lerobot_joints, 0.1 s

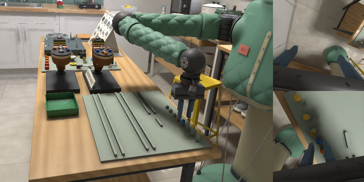R joints 90 21 -95 120 -93 85 26, 559 98 854, 0 0 -100, 96 -30 0, 25. L joints 4 111 11 113 115 -95 26, 564 563 1157, 0 0 -100, 0 -100 0, 110. Torso joints 560. Base. Camera 1142 788 1306, -44 -81 -39, -89 45 7
{"right_j1.pos": 90.5, "right_j2.pos": 21.2, "right_j3.pos": -95.4, "right_j4.pos": 119.6, "right_j5.pos": -92.7, "right_j6.pos": 85.0, "right_j7.pos": 25.7, "right_grip.pos": 23, "left_j1.pos": 3.8, "left_j2.pos": 110.9, "left_j3.pos": 11.5, "left_j4.pos": 113.4, "left_j5.pos": 115.1, "left_j6.pos": -94.8, "left_j7.pos": 25.9, "left_grip.pos": 100, "t1.pos": 559.9, "forward.pos": 0.0, "left.pos": 0.0, "turn_left.pos": 0.0}

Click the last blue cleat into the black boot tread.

{"right_j1.pos": 89.8, "right_j2.pos": 21.0, "right_j3.pos": -96.0, "right_j4.pos": 119.3, "right_j5.pos": -93.6, "right_j6.pos": 84.6, "right_j7.pos": 25.6, "right_grip.pos": 23, "left_j1.pos": 3.7, "left_j2.pos": 110.9, "left_j3.pos": 11.5, "left_j4.pos": 113.4, "left_j5.pos": 115.1, "left_j6.pos": -94.8, "left_j7.pos": 25.9, "left_grip.pos": 100, "t1.pos": 559.9, "forward.pos": 0.0, "left.pos": 0.0, "turn_left.pos": 0.0}
